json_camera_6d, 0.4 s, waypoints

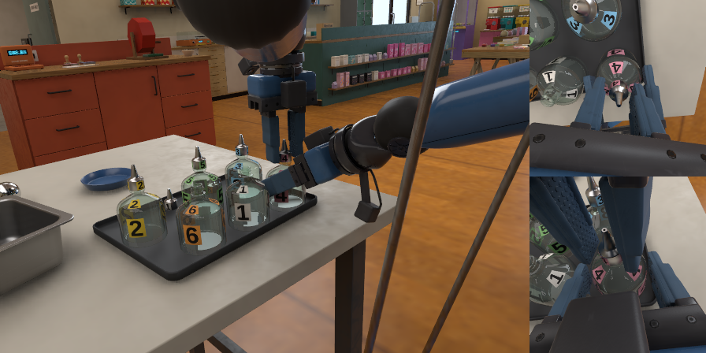R 37 5 660, -61 29 74, 68 -29 68, 72. L 32 -39 645, 5 94 34, 90 -20 39, 32. Base. Camera 282, -5 -94 -34
{"right": {"position": [0.037, 0.005, 0.660], "rotation": [-0.408, -0.913, 0.024, 0.678, -0.286, 0.677], "gripper": 0.072}, "left": {"position": [0.032, -0.039, 0.645], "rotation": [-0.436, -0.286, 0.853, 0.898, -0.196, 0.393], "gripper": 0.032}, "base": [0.000, 0.000, 0.000]}

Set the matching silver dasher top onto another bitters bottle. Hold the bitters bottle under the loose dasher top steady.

{"right": {"position": [0.051, -0.003, 0.626], "rotation": [-0.414, -0.910, 0.028, 0.674, -0.286, 0.681], "gripper": 0.072}, "left": {"position": [0.006, -0.070, 0.635], "rotation": [-0.517, -0.228, 0.825, 0.851, -0.239, 0.467], "gripper": 0.035}, "base": [0.000, 0.000, 0.000]}
